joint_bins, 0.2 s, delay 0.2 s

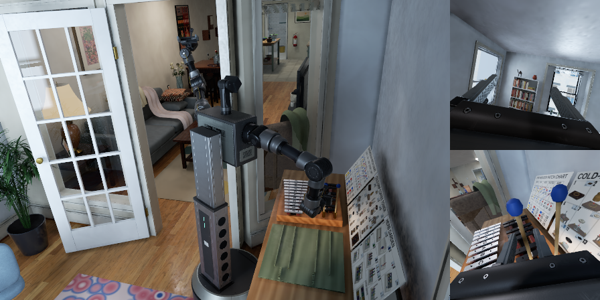R joints 16 83 -107 99 74 14 -110, 355 -520 212, 91 34 -22, 35 -94 0, 35. L joints 125 50 -4 55 -60 80 139, 175 491 1081, -63 -71 33, -75 66 -3, 110. Torso joints 861. Base. Camera -1086 -1409 1241, 57 71 -40, 76 -64 -6

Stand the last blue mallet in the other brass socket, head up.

113 131 120 128 147 128 133 138 128 128 127 128 129 129 128 255 128 128 128 128
